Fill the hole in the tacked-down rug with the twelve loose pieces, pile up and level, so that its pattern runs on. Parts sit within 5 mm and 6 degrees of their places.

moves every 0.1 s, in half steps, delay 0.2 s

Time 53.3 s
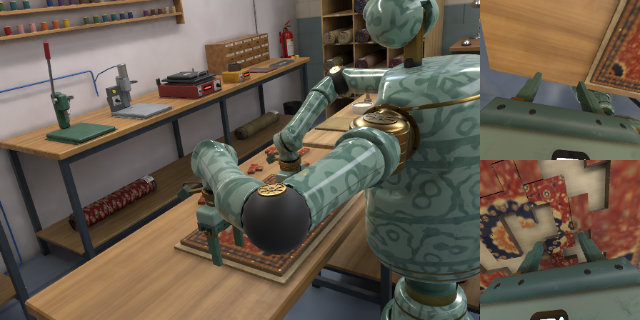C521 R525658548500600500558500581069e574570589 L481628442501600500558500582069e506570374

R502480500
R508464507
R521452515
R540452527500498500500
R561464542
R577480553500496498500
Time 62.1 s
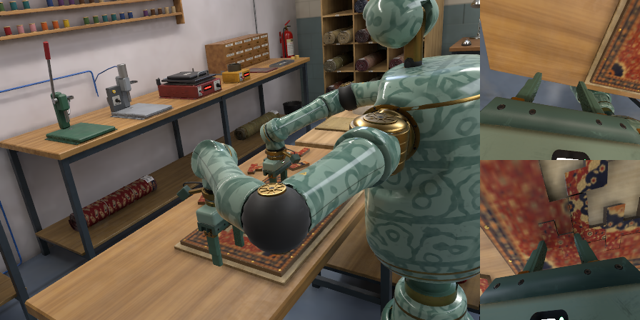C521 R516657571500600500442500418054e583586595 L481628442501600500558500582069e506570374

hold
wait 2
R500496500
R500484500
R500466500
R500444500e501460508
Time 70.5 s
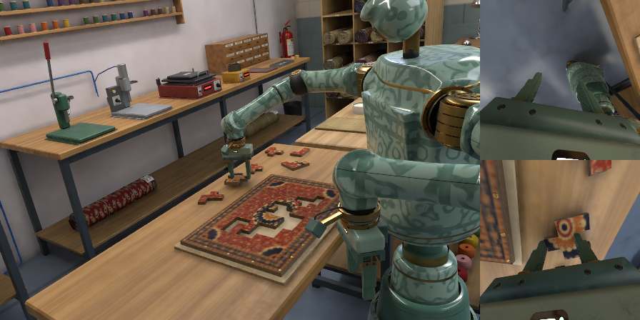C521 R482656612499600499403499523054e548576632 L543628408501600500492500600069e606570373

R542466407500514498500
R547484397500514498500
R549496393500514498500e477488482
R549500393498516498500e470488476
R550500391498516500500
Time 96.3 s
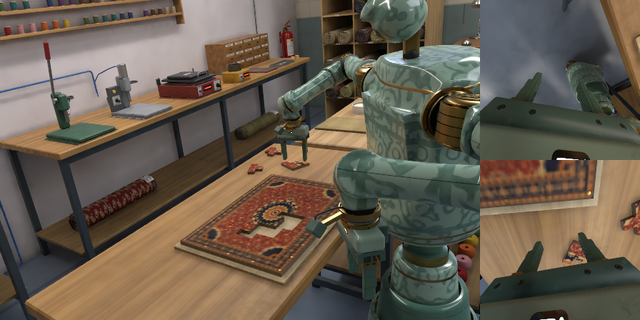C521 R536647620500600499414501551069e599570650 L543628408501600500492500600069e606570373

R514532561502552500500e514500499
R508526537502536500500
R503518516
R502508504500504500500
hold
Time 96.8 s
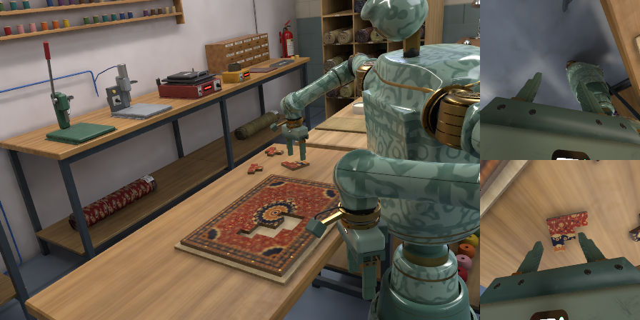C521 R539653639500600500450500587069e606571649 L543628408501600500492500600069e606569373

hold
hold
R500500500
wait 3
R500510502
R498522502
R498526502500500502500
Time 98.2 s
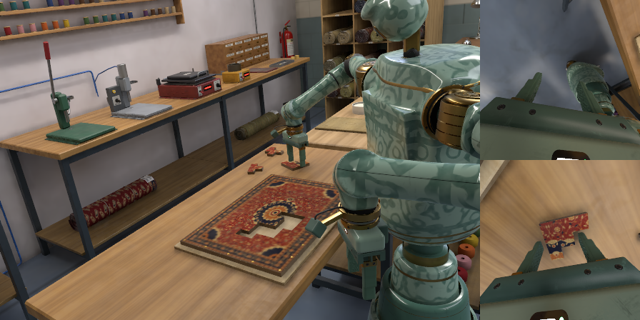C521 R539660640499600500452500588069e603571650 L543628408501600500492500600069e606569373

hold
hold
R500498500500500500460
R500500500500500500460
R500500500500500500460
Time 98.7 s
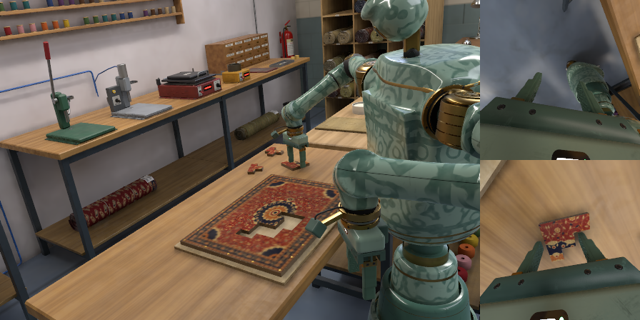C521 R539661640499600500452500588069e602571650 L543628408501600500492500600069e606569373

R500500500500500500490
R500490500500500500490
R500476500500500500490
R499456490500496500500
R496438474500490500500
R490434447500476500500e502502498
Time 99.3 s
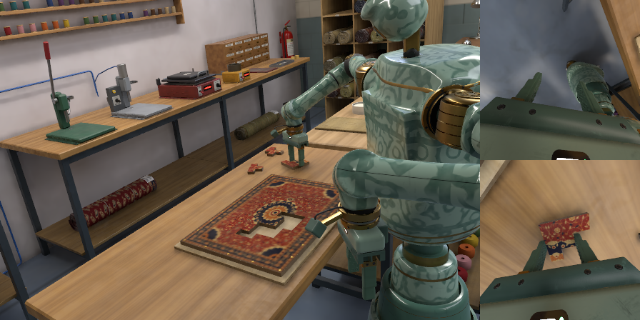C521 R539659640499600500452500588054e603571650 L543628408501600500492500600069e606569373

R485446421500460498500e482504501
R481466400500448498500e456504503
R480484388500444498500e438502504
R478496384498444500500e422506501
R480500384498444500500
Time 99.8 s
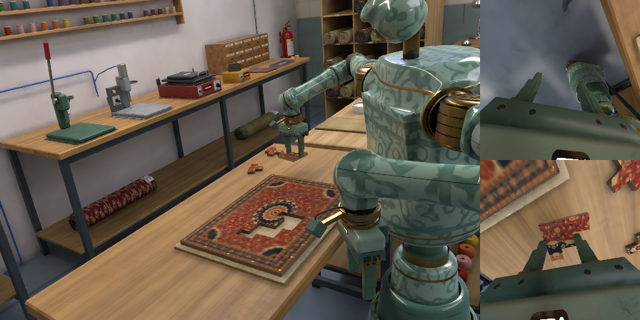C521 R536645625500600500431500572054e602570650 L543628408501600500492500600069e606570373

R480500386498444500500
R480500386498444500500
R480500386498444500500
R480498386500444500500e384508460
R478498386500444500500e383504450
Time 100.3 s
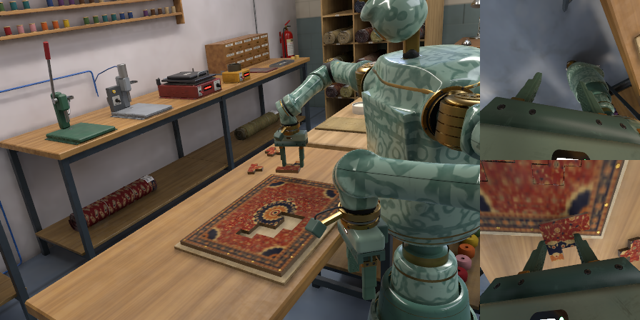C521 R531645595500600500404500529054e578573647 L543628408501600500492500600069e606570373

R478498386498444500500e386504436
R480500386498444500500
R480500388498444502500
R478500388498444502500
R478500386498444500500
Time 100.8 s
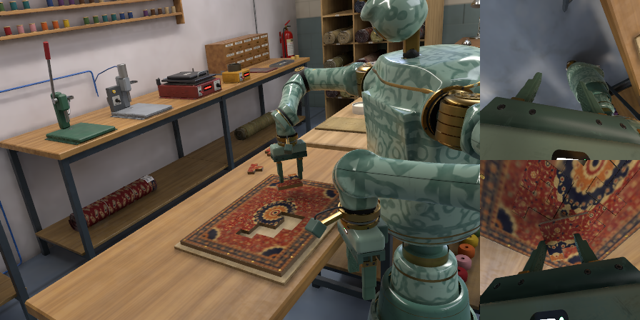C521 R526645565501600500402501478054e548575632 L543628408501600500492500600069e606570373

R478508388498444500500
R479520392498444502500
R482526409498450502500
R489528433498458502500
R493524461498472500500
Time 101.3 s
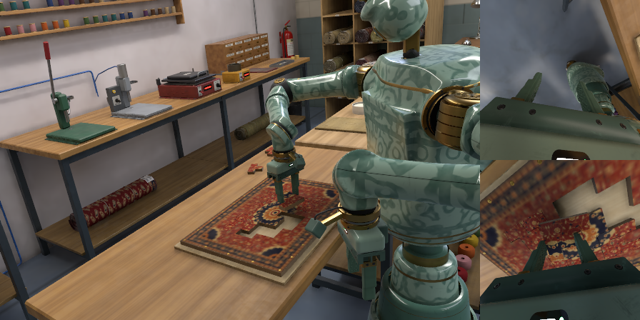C521 R520647536501600500426501433054e528579606 L543628408501600500492500600069e606570373

R495518486
R498510498500498500500
hold
hold
hold
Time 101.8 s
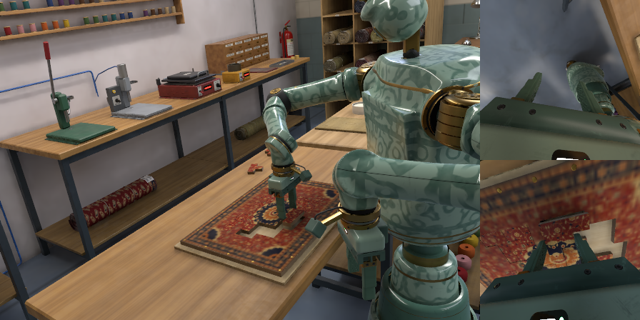C521 R519652526501600500442500419054e525584597 L543628408501600500492500600069e606570373

hold
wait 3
R500504502
R502508502498498500500
R502510500
R502508500
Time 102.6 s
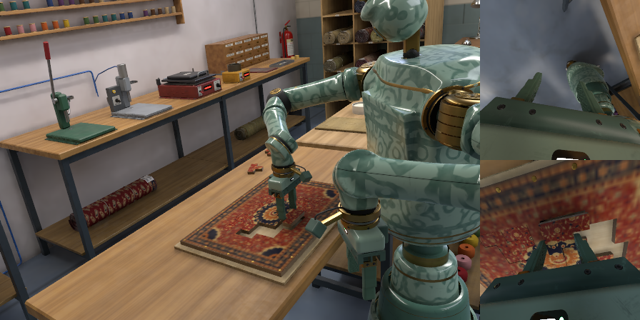C521 R519653526500600500442500419054e525585597 L543628408501600500492500600069e606570373

R500506500
R500508500
R500510500
R502510500
R502506500
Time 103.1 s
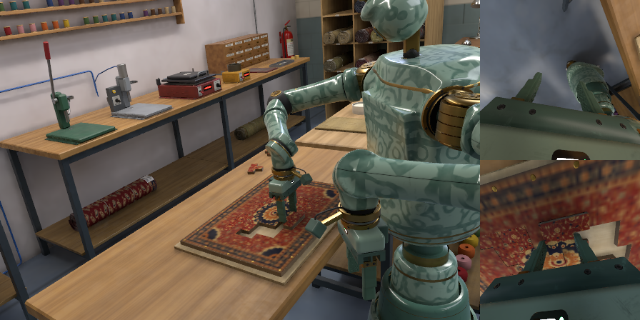C521 R519656526501600500442500418054e525586597 L543628408501600500492500600069e606570373

hold
hold
R502500500500500502515
hold
R500500502500500500500
R500500502
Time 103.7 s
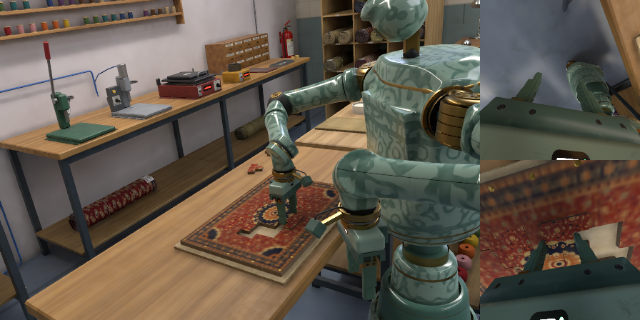C521 R519657526500600499442500418059e525587597 L543628408501600500492500600069e606570373

R500498502
R500488500
R500474504500502500500
R501462518500508500500
R502456536500518500500
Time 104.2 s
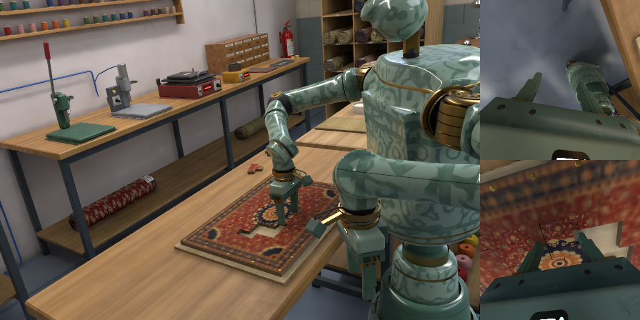C521 R519656526500600499442500418069e525587597 L543628408501600500492500600069e606570373

R502462564500536500500
R500474588500550500500
R501488602500558500500
R503496608502562498500
R502498610502562498500
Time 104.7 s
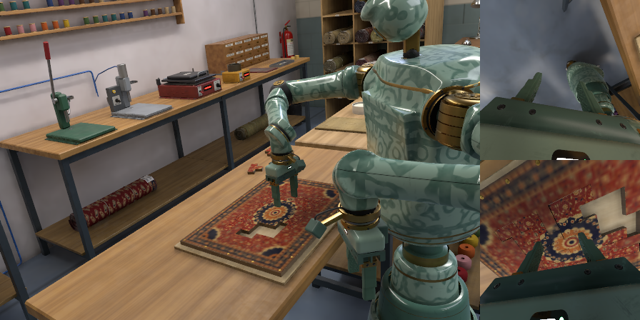C521 R519647538499600499425499434069e530579610 L543628408501600500492500600069e606570373

R500500610502562498500
R500500610500562500500
R500500610500562500500
R503500608502562500500
R501500608502562498500
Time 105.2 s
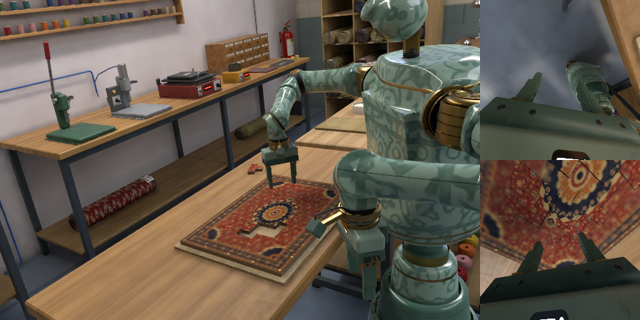C521 R518646567500600499401499484069e548576632 L543628408501600500492500600069e606570373

R501500608502562498500
R500500610502562500500
R500500610502560500500
R500500610500560500500
R501500608500562500500
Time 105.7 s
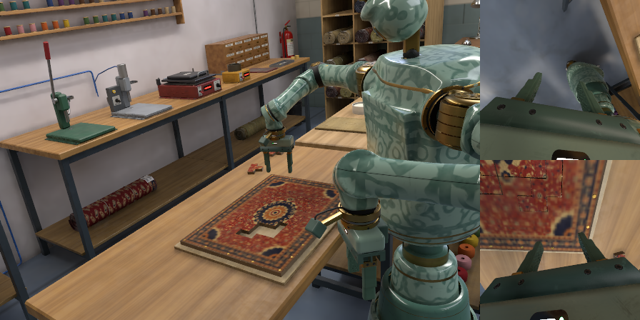C521 R518646595500600500408500540069e569574644 L543628408501600500492500600069e606570373

R501500608502562500500
R501498608502560500500
R500498610502560500500
R500500610502562500500
R500500610502562500500
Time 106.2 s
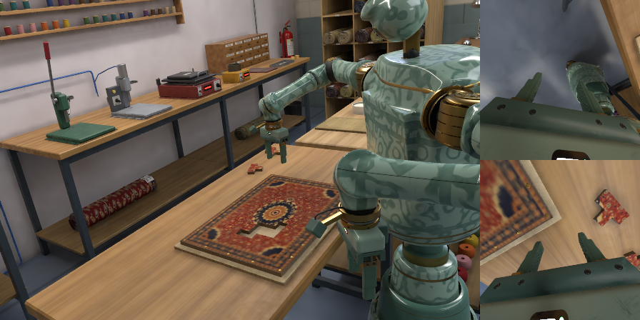C521 R518647624500600500443500582069e584572649 L543628408501600500492500600069e606570373

R501500608500562500500
R501500608500562500500
R501500608502560500500
R501504608502560500500
R501514604502560500500
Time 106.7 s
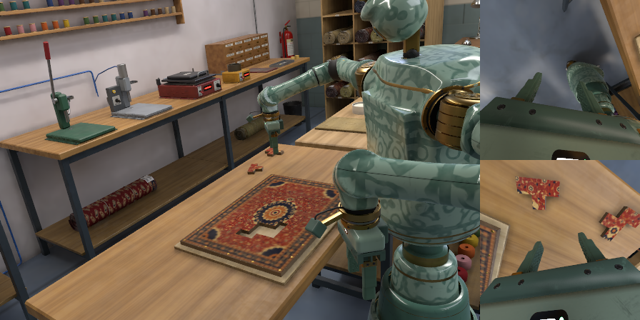C521 R518647653500600499496501600069e587571649 L543628408501600500492500600069e606570373

R499524598502560500500
R499530576502552500500
R500530552502538500500
R500524526502522500500
R499514508
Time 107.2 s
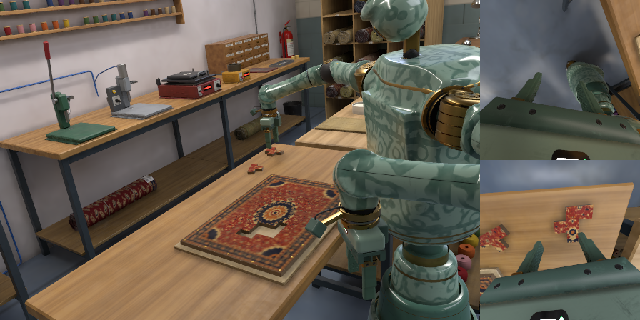C521 R518651678500600499547501588069e579574648 L543628408501600500492500600069e606570373

hold
R500502498
hold
R500500500
hold
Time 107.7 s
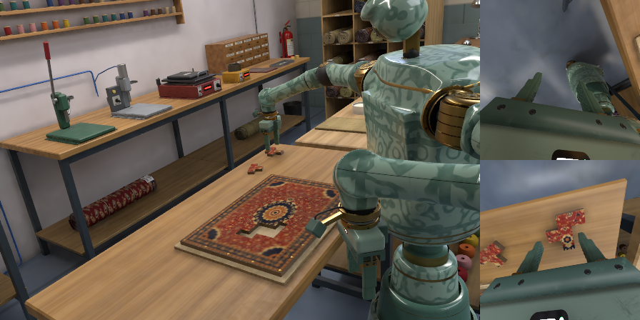C521 R518654681500600500556500583069e577575647 L543628408501600500492500600069e606570373

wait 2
R498508502
R496518504
R498526502
R500524500
R500518500
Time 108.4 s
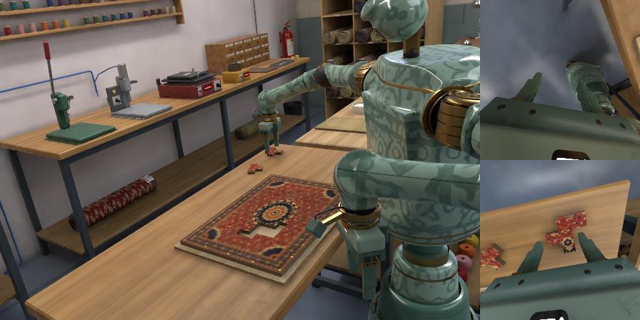C521 R517657682500600500555500583069e575576646 L543628408501600500492500600069e606570373

R502512500
hold
R500502500
hold
hold
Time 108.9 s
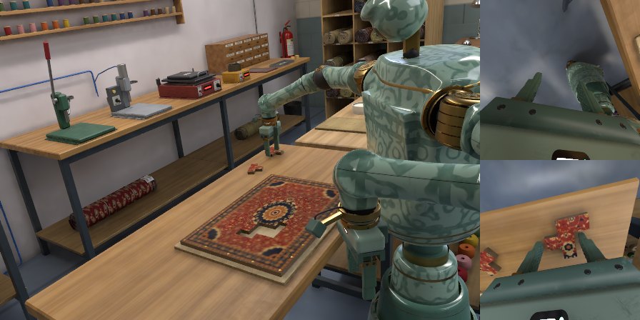C521 R517661682500600500555500583069e573578646 L543628408501600500492500600069e606570373

R500498500500500500460
R500498500500500500460
R500500500500500500460
R500500500500500500490
R502496500500500500490
R502482498500500500490
R500466496
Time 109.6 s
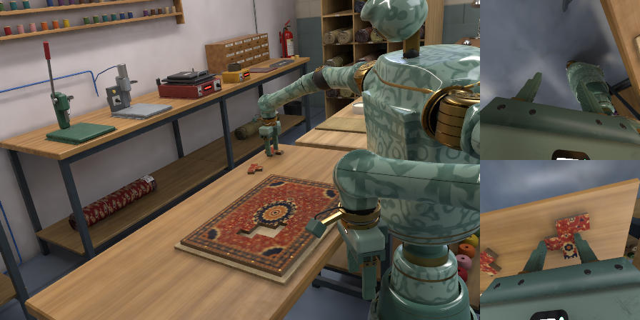C521 R517661682500600500555500583054e573578645 L543628408501600500492500600069e606570373

R497446482500496500500
R494434464500492500500
R492440435500484500500
R490456411500476500500
R487476395498472500500
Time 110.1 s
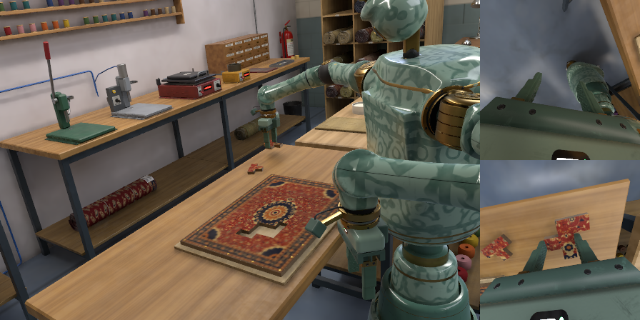C521 R516649677500600500552500585054e579574647 L543628408501600500492500600069e606570373

R486492389498472498500
R484500387498472500500
R486500387498470500500
R488500387498470500500
R486500385498470498500
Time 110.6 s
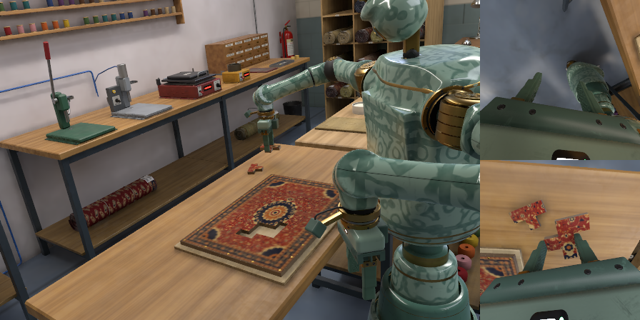C521 R513645650499600501530500595054e584572649 L543628408501600500492500600069e606570373

R486500387498472498500
R486500387498472500500
R486500387498472500500e451506487
R486500387500472500500
R484498389500472500500
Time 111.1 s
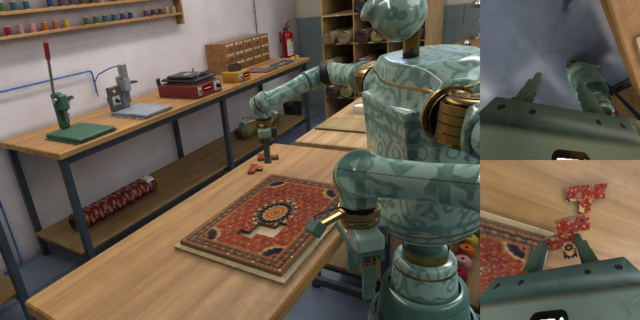C521 R509645620500600500504500600054e577573647 L543628408501600500492500600069e606570373

R486502389498470500500
R486500389498470500500
R488500389500472500500
R486498389500472500500
R485500391498472500500e425506447
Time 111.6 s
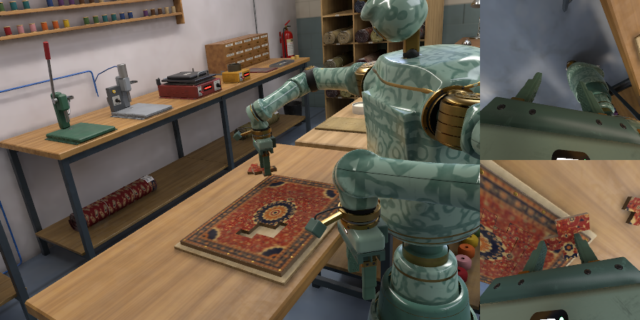C521 R506645591500600500478500598054e560576640 L543628408501600500492500600069e606570373

R486500389498472500500
R486498389500472500500
R486498389500472500500
R485498391498472502500
R485498391498472502500
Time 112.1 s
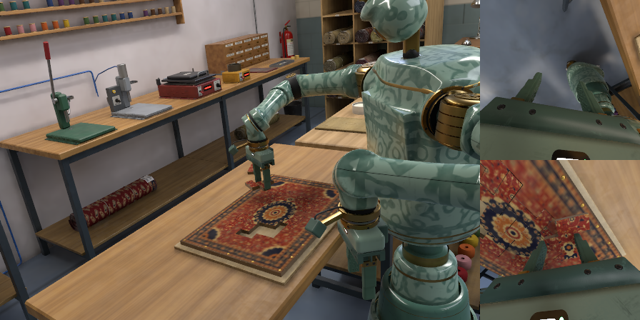C521 R502645562501600501454500589054e541578625 L543628408501600500492500600069e606570373

R486500389498472502500
R486500389500470500500
R485504391500470500500
R485512395498472502500
R487524401498474502500
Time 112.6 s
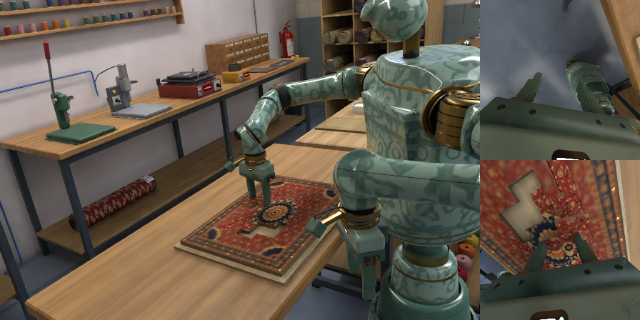C521 R499645533501600501433500574054e526581602 L543628408501600500492500600069e606570373

R489528423498476502500
R494528447498482502500
R496520474498490502500
R498514494
hold
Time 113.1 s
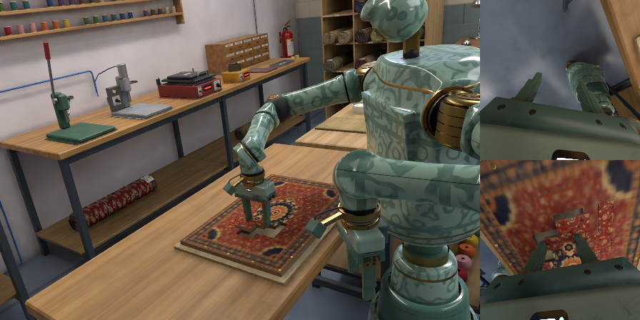C521 R496651512500600500419500559054e521586581 L543628408501600500492500600069e606570373

R500502502
hold
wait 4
R502502500502500500500
R502506498
R502508498
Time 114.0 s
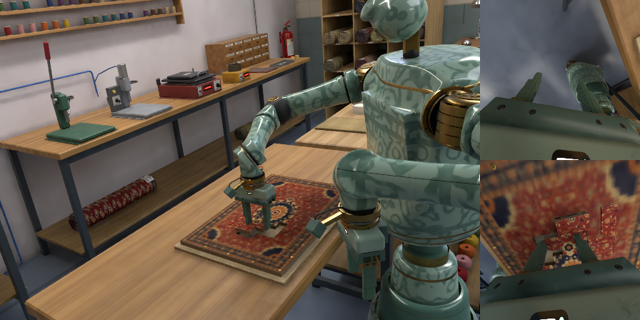C521 R496653512500600500419500558054e521587580 L543628408501600500492500600069e606570373

R502508500
R500508502
R500508502
R500508500
R500510500
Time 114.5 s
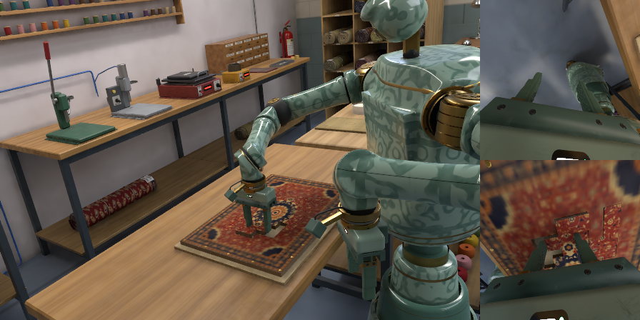C521 R496655512500600501419500558054e521588579 L543628408501600500492500600069e606570373

hold
hold
hold
R502500500500500500515
hold
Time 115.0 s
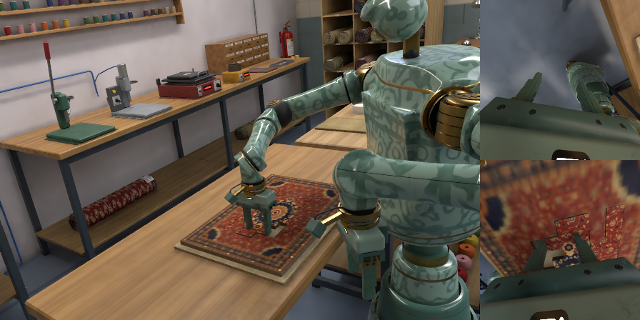C521 R496657512500600501419499558054e522590578 L543628408501600500492500600069e606570373

hold
R500498500
R500492500
R500482502
R501468512
R500456528500498500500
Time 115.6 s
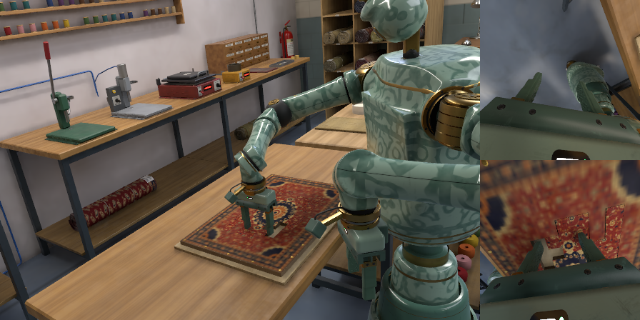C521 R496656512500600501419500558069e522589578 L543628408501600500492500600069e606570373

R502458552500496500500
R502468582500492500500
R503482604500490498500
R504492615500490498500
R504498617500490500500
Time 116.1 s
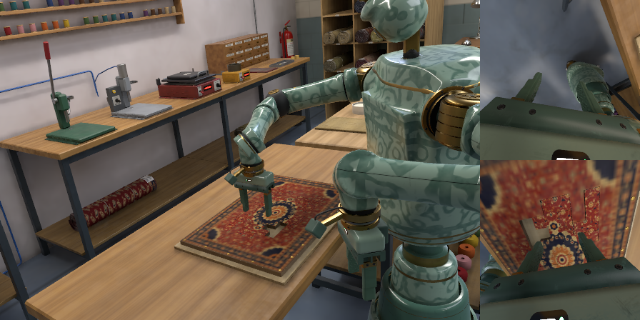C521 R496647525499600500416499555069e522584590 L543628408501600500492500600069e606570373

R504500617500490500500
R504500619502490498500
R504502619502490498500
R504500617500490500500
R504500617500490500500
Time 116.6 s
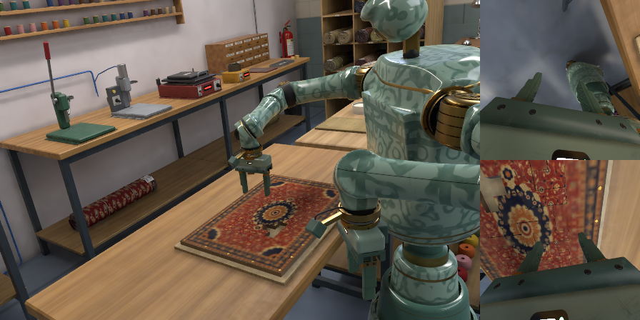C521 R496646555500600500412500547069e533583615 L543628408501600500492500600069e606570373

R504500617502490498500
R502500616502490498500
R502500616500490500500
R504500617500492500500
R504498617500492500500
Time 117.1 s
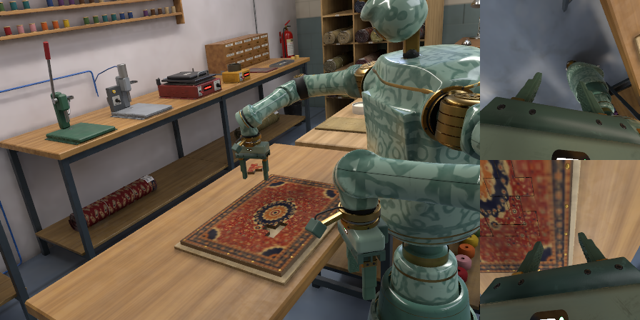C521 R497646586500600500408500538069e549581632 L543628408501600500492500600069e606570373

R504500617502490500500
R502500616502490500500
R504502617502490500500
R502508614500490500500
R502520610500490500500
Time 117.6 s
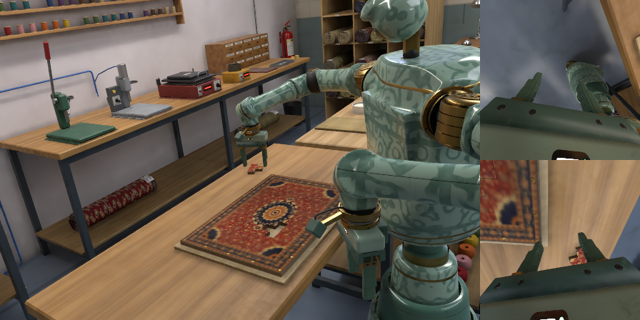C521 R497647616500600500405500530069e563579641 L543628408501600500492500600069e606570373

R504528592500490500500
R503530568502492500500
R501524540
R501518516
R500510504500500502500
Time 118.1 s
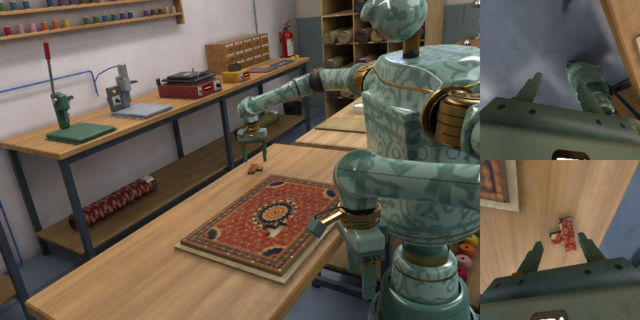C521 R498653640501600500403501522069e568579643 L543628408501600500492500600069e606570373

hold
hold
hold
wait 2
R500510500
R498520500
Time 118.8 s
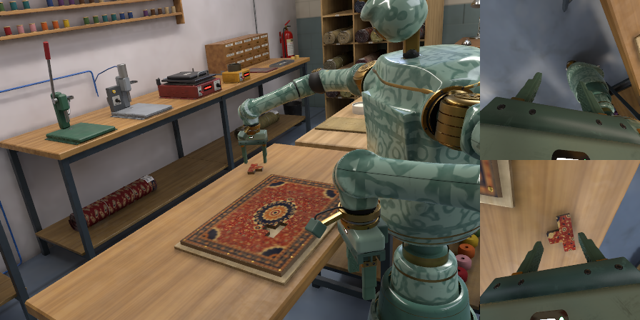C521 R498654641500600500402500522069e568580643 L543628408501600500492500600069e606570373

R498524500
R500522500
R500518498
R500512500
R500506500
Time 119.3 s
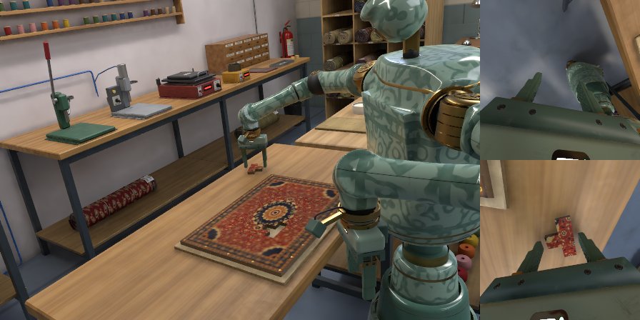C521 R497660641500600500402500522069e566581643 L543628408501600500492500600069e606570373

hold
hold
hold
R500498500500500500460
R500498500500500500460
R500500500500500500460
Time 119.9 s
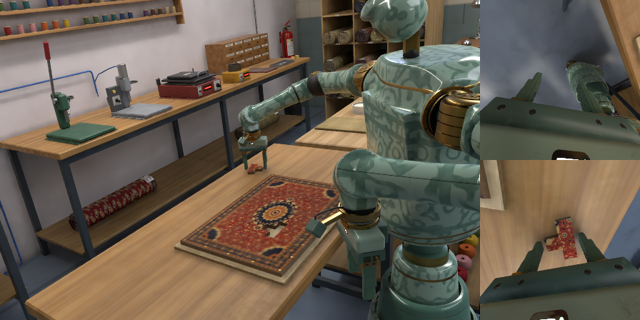C521 R497661641500600500402500522069e566582642 L543628408501600500492500600069e606570373

R502500500500500500490
R502490500500500500490
R500474500500500500490
R501454490500494502500
R502438472500486500500
R504436446500470500500
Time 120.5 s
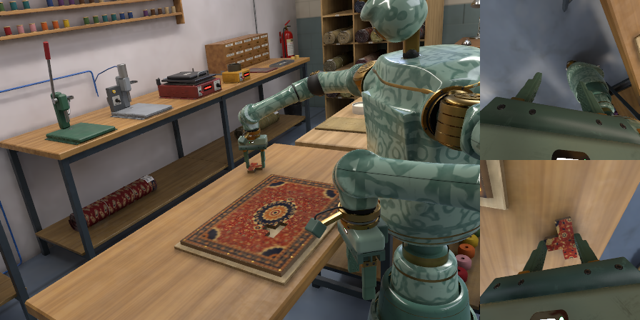C521 R497659641500600500402500522054e566581643 L543628408501600500492500600069e606570373

R503448420500450498500
R507468398500436498500
R506486386498432498500e477500490
R506496382498430500500e469502486
R506498382498430500500
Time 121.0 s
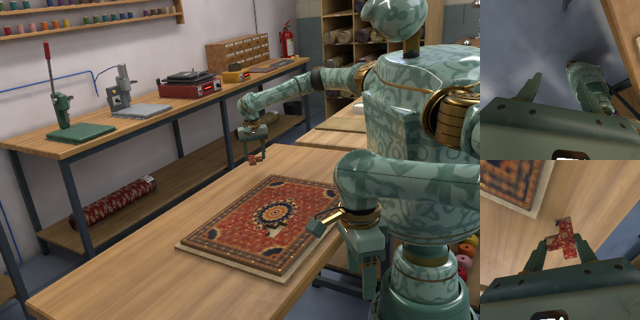C521 R498645625499600500401499489054e568578644 L543628408501600500492500600069e606570373

R508500384500430500500
R508500384500430498500
R508500384498432498500
R506500384498432500500
R508500386498432500500
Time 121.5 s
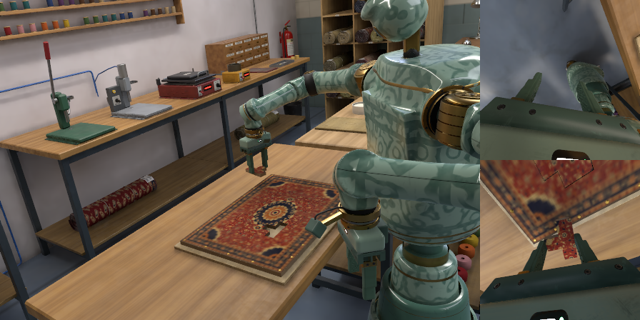C521 R500645595500600500426500432054e558581638 L543628408501600500492500600069e606570373

R508498386500432500500
R506498384500430500500
R506500384500430500500
R506500384498432500500
R508498386498432500500
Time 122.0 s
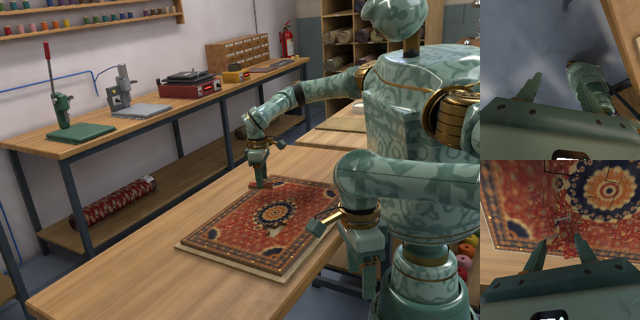C521 R502645565500600500480500402054e543586625 L543628408501600500492500600069e606570373

R508498386498432502500
R506502386498432502500
R508508386498432500500
R508518390500430500500
R506526408500438502500
